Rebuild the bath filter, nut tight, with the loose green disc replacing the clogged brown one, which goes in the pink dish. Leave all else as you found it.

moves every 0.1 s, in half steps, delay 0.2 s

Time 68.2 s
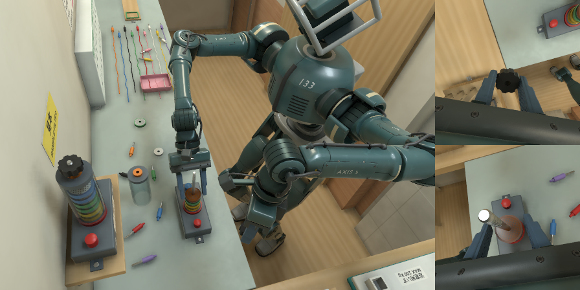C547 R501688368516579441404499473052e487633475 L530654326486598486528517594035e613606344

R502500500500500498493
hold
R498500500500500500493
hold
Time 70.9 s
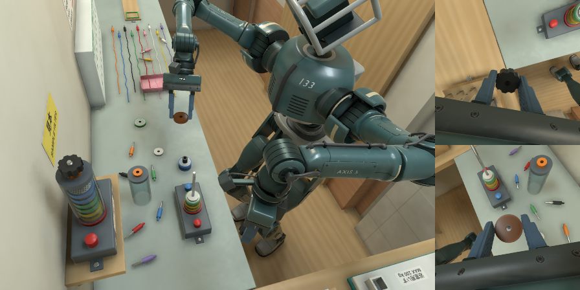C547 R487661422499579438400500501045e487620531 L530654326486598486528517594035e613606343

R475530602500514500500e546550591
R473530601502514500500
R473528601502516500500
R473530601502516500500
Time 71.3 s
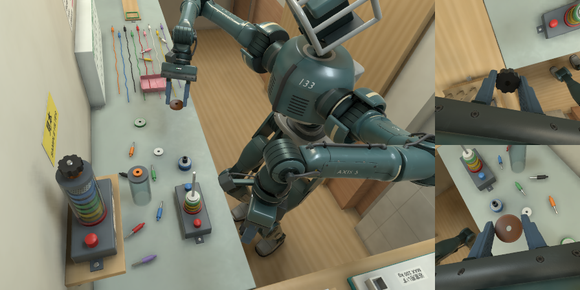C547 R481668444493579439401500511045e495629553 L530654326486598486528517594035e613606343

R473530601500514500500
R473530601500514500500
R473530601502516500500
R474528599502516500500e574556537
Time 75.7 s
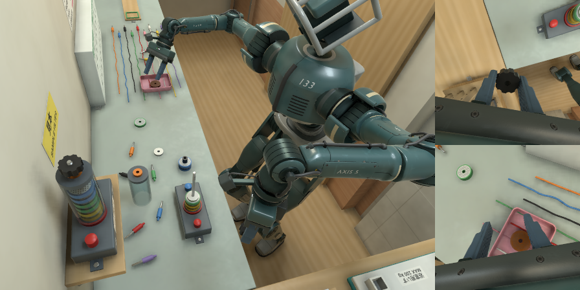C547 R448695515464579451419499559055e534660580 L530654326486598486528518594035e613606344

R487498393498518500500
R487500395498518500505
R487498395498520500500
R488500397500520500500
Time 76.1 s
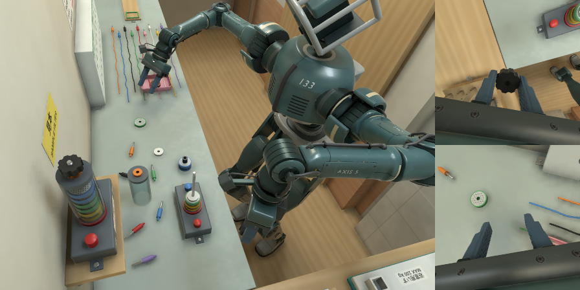C547 R445694491458579456427500569059e519650575 L530654326486598486528518594035e613606344

R490510404500518500500
R490522418498514500500
R493534447498510500500
R497538479
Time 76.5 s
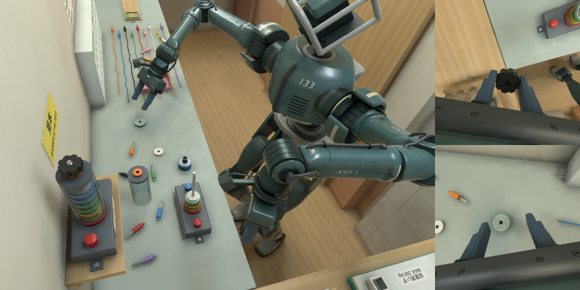C547 R443696469453579462437500577060e500639561 L530654326486598486528518594035e613606344

R499526496
hold
hold
hold
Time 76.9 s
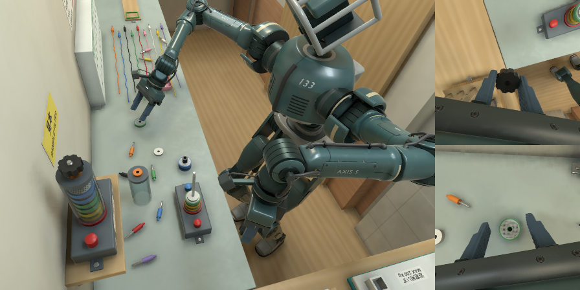C547 R442702464452579463439500579060e494638553 L530654326486598486528517594035e613606344

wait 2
R500498502
hold
R500500502
hold
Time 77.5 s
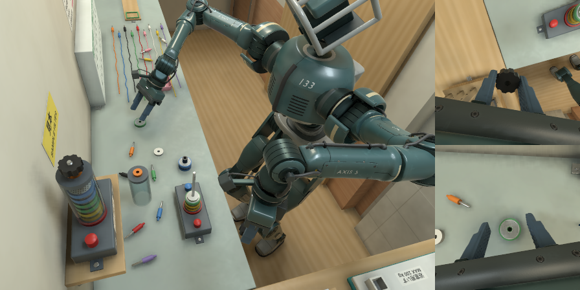C547 R442702465452579463439500579060e494638553 L530654326486598486528517594035e613606343

hold
R500514498500500500497
R500526498500500500494
R500534498
R501536496500500500497
R501532496
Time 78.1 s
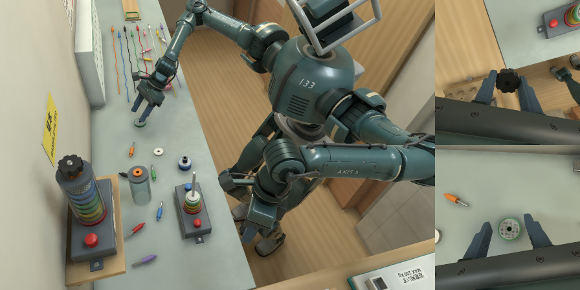C547 R442705465452579463439500579054e494639553 L530654326486598486528517594035e613606343

R500524498
R500514498
hold
hold
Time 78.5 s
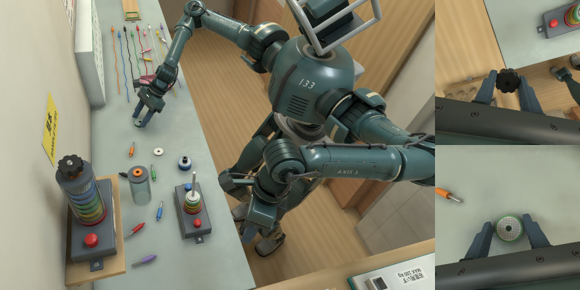C547 R442712464452579463439500579051e492641551 L530654326486598486528517594035e613606343

R500500500500500500493
hold
R500500500500500500493
R500500500500500500493
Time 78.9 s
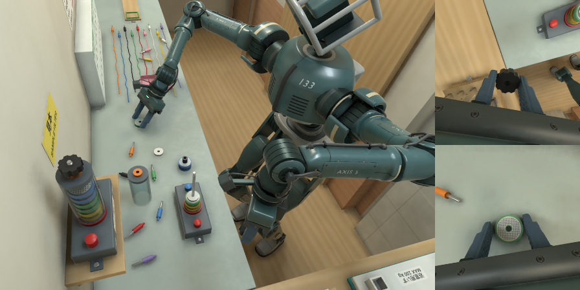C547 R442712464452579463439500579046e492641551 L530654326486598486528517594035e613606343

hold
R500500500500500500493
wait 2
R500478500e503488505
R502452498e508480511
R508428489500496500500e509476509
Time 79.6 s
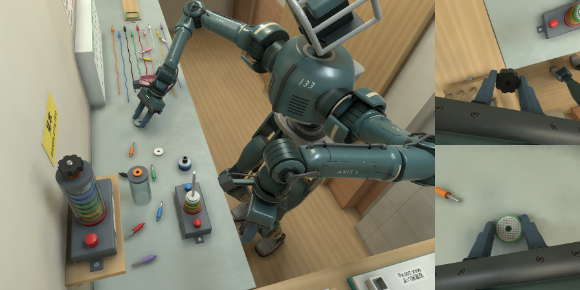C547 R442712464452579463439500579044e492641551 L530654326486598486528517594035e613606343

R514416476500490500500
R527418453500484500500
R540432433500478500500
R546442418500472500500
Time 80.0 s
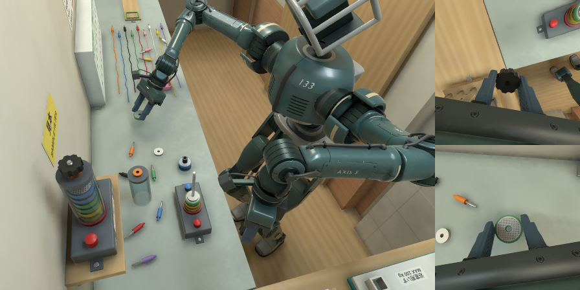C547 R444698461453579461437500577044e494637552 L530654326486598486528517594035e613606344

R549452414500470500500e477466450
R551454412500468500500e478464444
R553454413500468500500e480466443
R553456415500468500500e482470441
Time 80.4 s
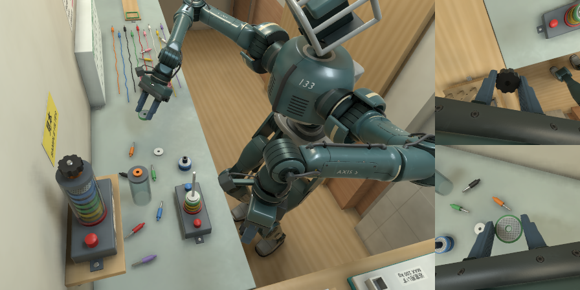C547 R453685445461579453423500564044e490630544 L530654326486598486528517594035e613606344

R553456413500470500500e483474437
R553454413498470500500e487472434
R553456415500468500500
R550456416500470500500
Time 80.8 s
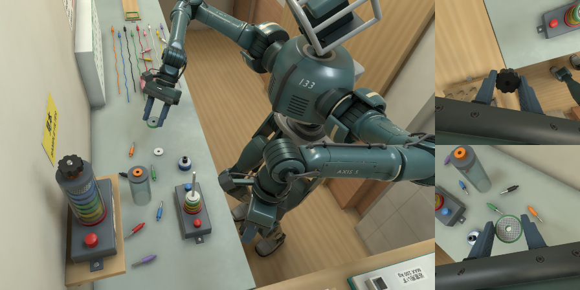C547 R465675426473579445410500544044e485623531 L530654326486598486528518594035e613606344

R553456415500470500500
R553454415498468500500
R552454417498470500500
R553456415500470500500
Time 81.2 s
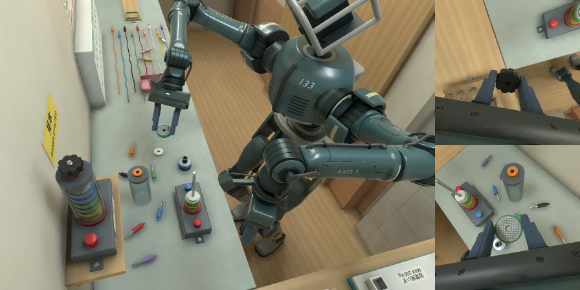C547 R476665407486579441403499522044e484618515 L530654326486598486528517594035e613606344

R553458415500468500500e510490415
R555464413500468500500
R555474413498468500500
R552494419498470500500
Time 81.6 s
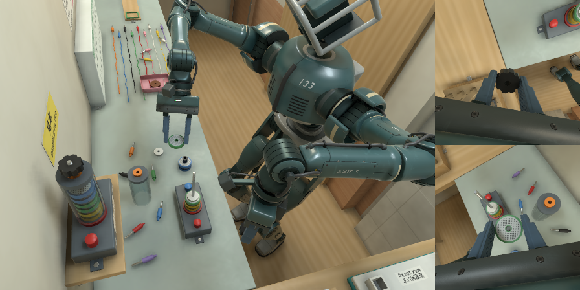C547 R488656389501579439400500499044e485616497 L530654326486598486528518594035e613606344

R545514428500474500500
R529530452500484500500
R513536480498492500500
R503524496
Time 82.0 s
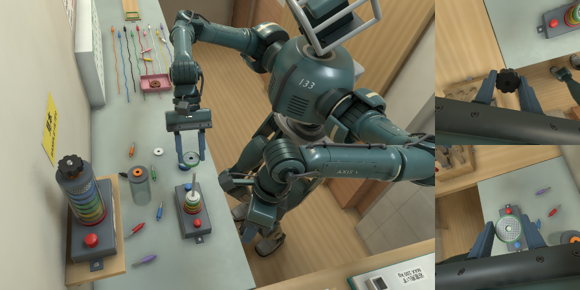C547 R499654371514579441403500476044e489620478 L530654326486598486528518594035e613606344

hold
hold
hold
R498506502
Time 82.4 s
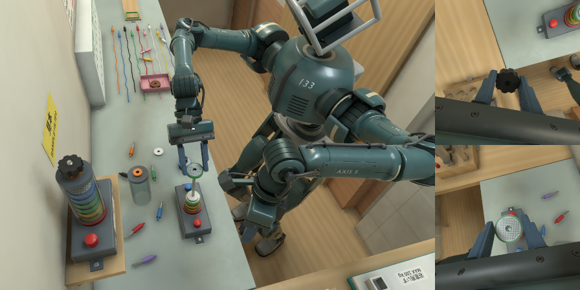C547 R501659368517579441404500473044e489623476 L530654326486598486528517594035e613606344

R498510502
R498512500
R498510500
hold
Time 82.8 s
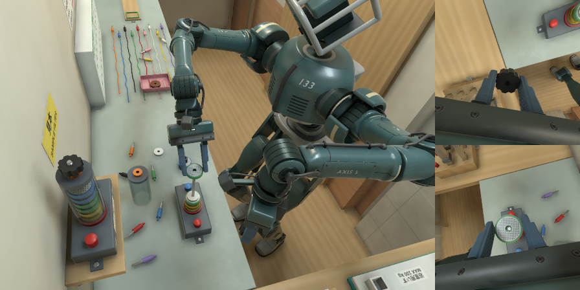C547 R501660368516579441404500473044e488623476 L530654326486598486528517594035e613606344

hold
hold
R500520500
R500542500
R500562500
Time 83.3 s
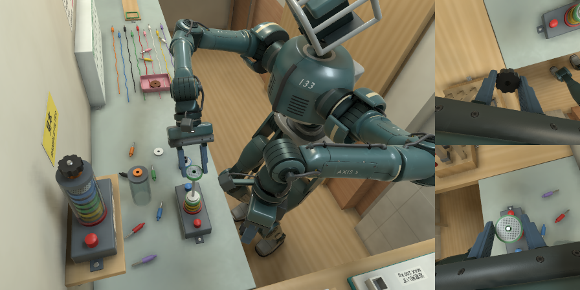C547 R501661368516579441404500473044e488624476 L530654326486598486528517594035e613606344

R500572500
R500582502
R498590498e497530495
R500558500e499518496
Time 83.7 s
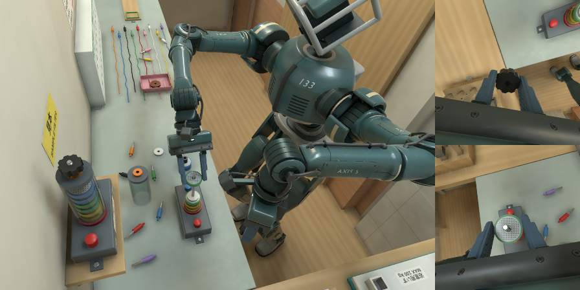C547 R501671368517578440404500473045e487629476 L530654327486598486528518594035e613606343

R500536500
R500526500
R500518500
R500510500
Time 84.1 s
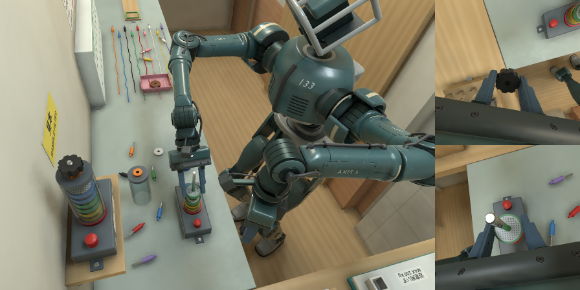C547 R501686368516579441404500473043e486634476 L530654326486598486528517594035e613606344

hold
hold
hold
R500498500500500500514
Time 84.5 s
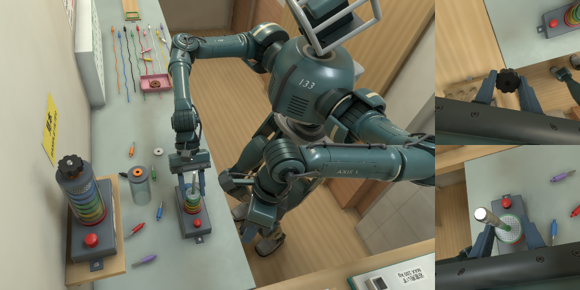C547 R501689368516579441404500473043e486636475 L530654326486598486528517594035e613606344

hold
hold
hold
R500500500500500500505
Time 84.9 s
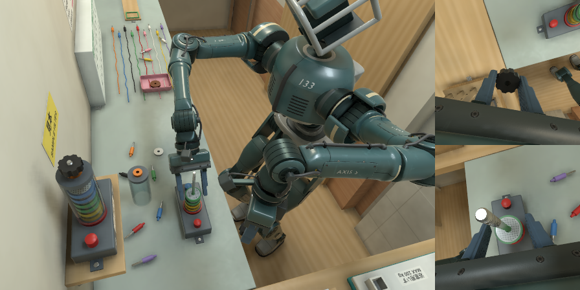C547 R501688368516579441404500473057e486636475 L530654326486598486528517594035e613606344

hold
hold
hold
R497492510
R492480527
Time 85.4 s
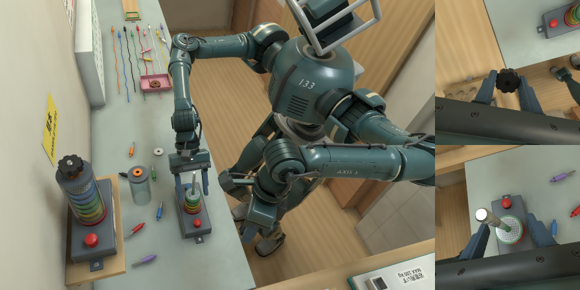C547 R501688368516579441404500473062e486636475 L530654326486598486528517594035e613606344

R485466550500502500500
R478456570500504500500
R468464580500512500497
R458486585500522500497
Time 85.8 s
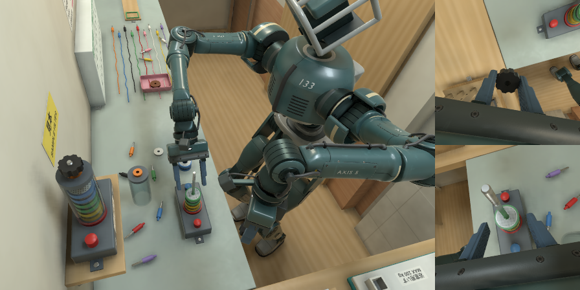C547 R498683376516579441403500474062e484633481 L530654326486598486528517594035e613606344

R454510582502530500500
R453526572500534498500
R452532566500536498500e499490561
R452534564500536500500e502490555
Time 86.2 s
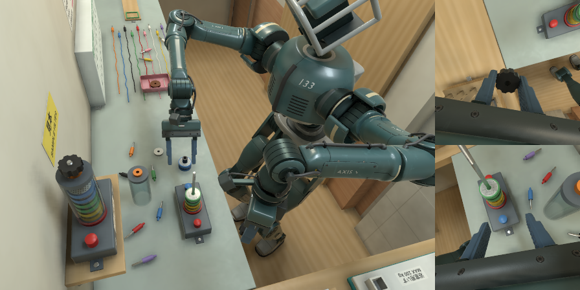C547 R489681394505579439400499492059e481628500 L530654326486598486528517594035e613606344

R452532566502536500497
R452534568502536500500
R452534568500536500500
R452534568500538500500
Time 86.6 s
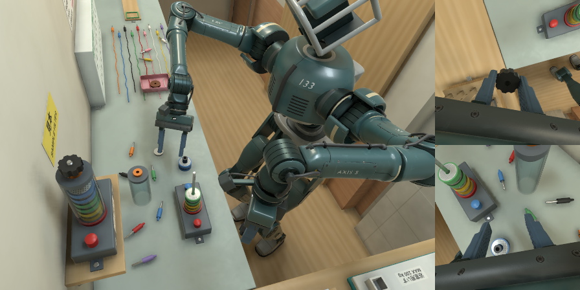C547 R479689408489579440402500519056e481627513 L530654326486598486528517594035e613606344

R454538564500536500500e504518541
R457548561500532500500e505520537
R469552544500524500497
R484550524502514500500
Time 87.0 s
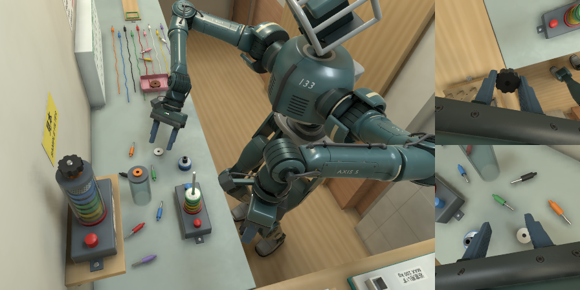C547 R469697422473579445410500544056e482631524 L530654326486598486528517594035e613606344

R495536509
R498518502
hold
hold
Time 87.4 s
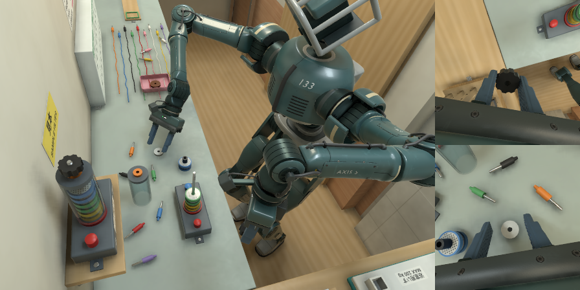C547 R465706427468579448415500552053e482636527 L530654326486598486528517594035e613606344

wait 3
R500512500500500500493
R502524500
R502528498
R500524498498500500494
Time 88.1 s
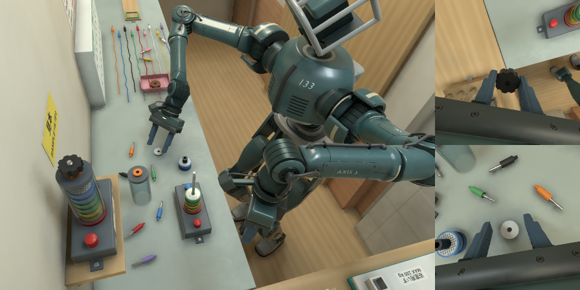C547 R465707427468579448415500552051e482637526 L530654326486598486528517594035e613606344

R500512500
hold
hold
R500500500502500500493
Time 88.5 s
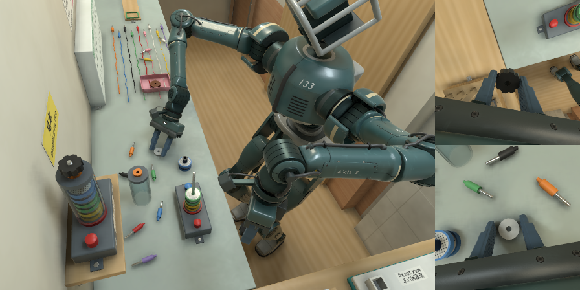C547 R465712427468579447415500552040e481640526 L530654326486598486528517594035e613606344

hold
R500500500500500500493
hold
R500500500500500500493
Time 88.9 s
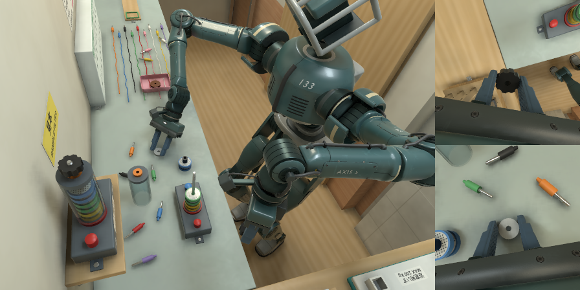C547 R466712427468579448415500552034e481639525 L530654326486598486528517594035e613606344

hold
hold
R500478500
R500452498e503468505
R505426491500496500500e506458503
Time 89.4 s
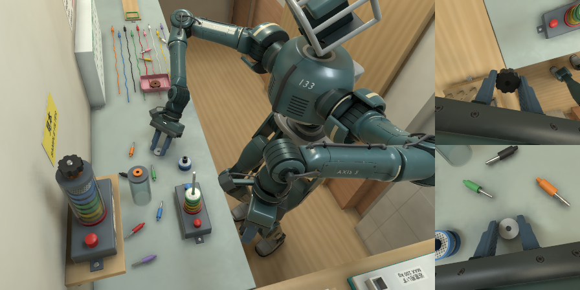C547 R466712427468579448415500552033e481639525 L530654326486598486528517594035e613606344

R513412480500492500500e507454497
R521412463500486498500e504456484
R530414446500478500500e503454468
R538424435500474500500e500462456
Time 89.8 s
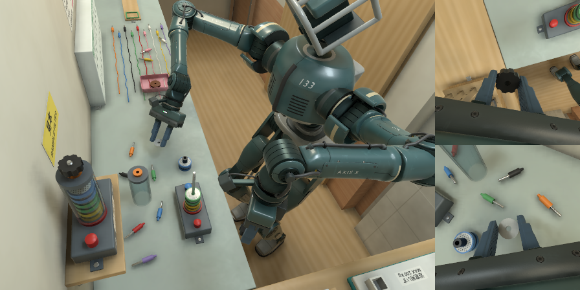C547 R467695424470579446413500548033e482632526 L530654326486598486528517594035e613606343

R542428429500472500500e501466450
R543432427500472500500e502470446
R543430425500470500500e502474442
R545432426500470500500e503482440
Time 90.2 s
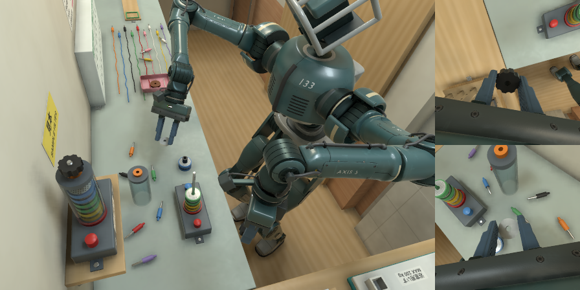C547 R476678410481579442405500531033e482623518 L530654326486598486528517594035e613606344

R545432426498470500500e505486438
R543434427498470500500e509486435
R543432427500470500500
R548440422500470500500
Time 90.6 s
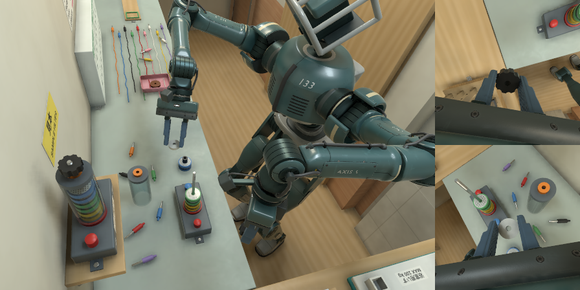C547 R485663394495579439400500509033e483618504 L530654326486598486528517594035e613606344

R550456418500468500500
R548484420498468500500
R542508429498470500500
R527528455498482500500
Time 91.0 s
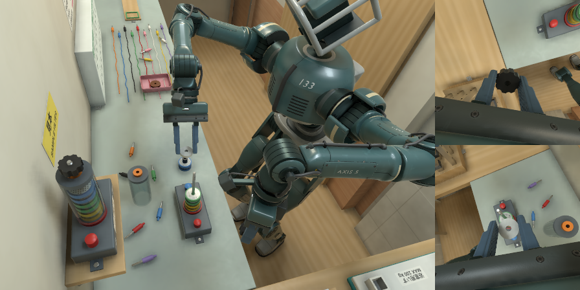C547 R496652377509579440401500485033e487617487 L530654326486598486528518594035e613606344

R513536480500492502500
R503524494500498502500
hold
hold
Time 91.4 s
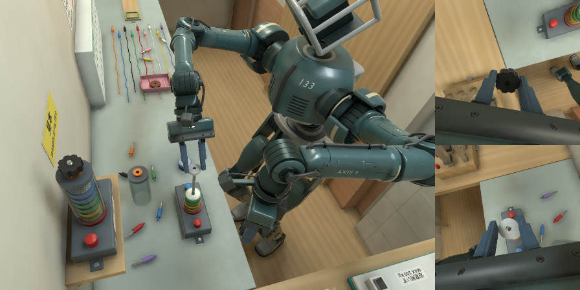C547 R501658368516579441404500473033e489622476 L530654326486598486528517594035e613606344

R500506502
R497512504
R498514502
R498512500
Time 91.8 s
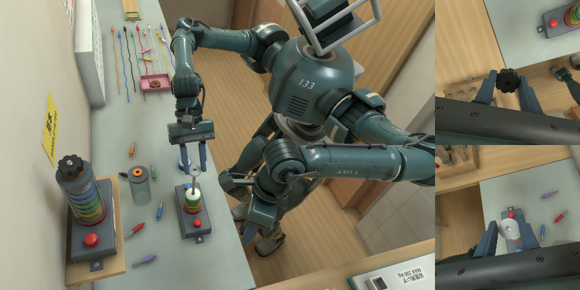C547 R501659368516579441404499473033e489622476 L530654326486598486528517594035e613606344

hold
hold
hold
R500518500
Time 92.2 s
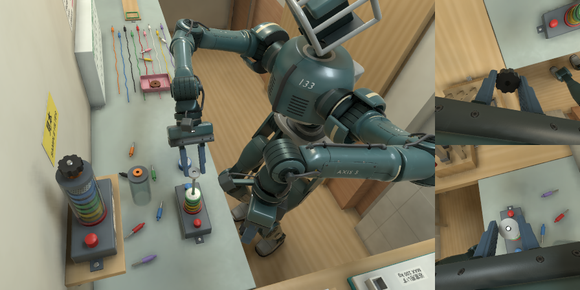C547 R501661368516579441404499473033e488624476 L530654326486598486528517594035e613606344

R500540500
R500558502
R500568502
R500572500
R500566500
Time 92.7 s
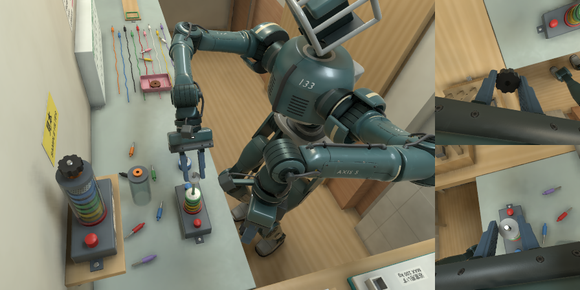C547 R501668368516579441404499473033e487627476 L530654326486598486528517594035e613606344

R500548500
R500534500
R500524500
R500516500e500502498
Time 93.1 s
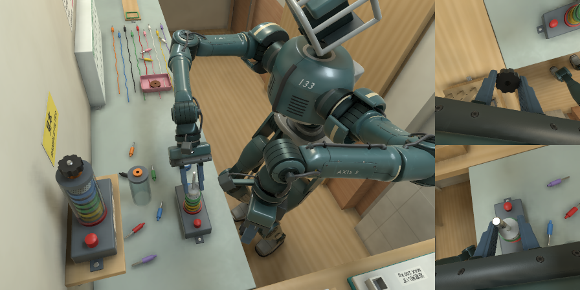C547 R501682368516579441404500473033e486633476 L530654326486598486528517594035e613606344

R500508500e500500500
R500502500e500498500
hold
hold
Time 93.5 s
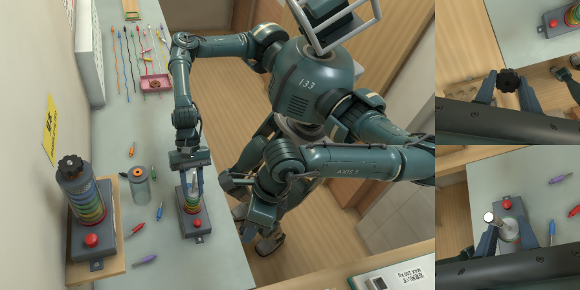C547 R501686368516579441404499473033e486635476 L530654326486598486528517594035e613606344

R500502500500500500517
R500500500500500500521
hold
hold
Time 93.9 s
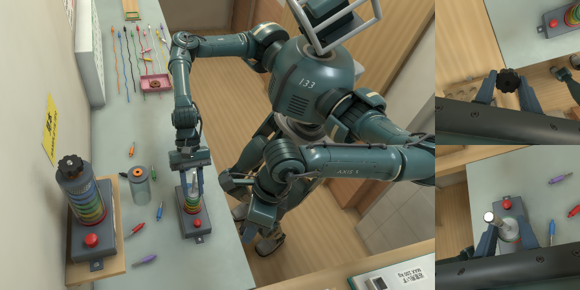C547 R501686368516579441404499473037e486634476 L530654326486598486528517594035e613606343

hold
R498496502
R495486518
R490472539
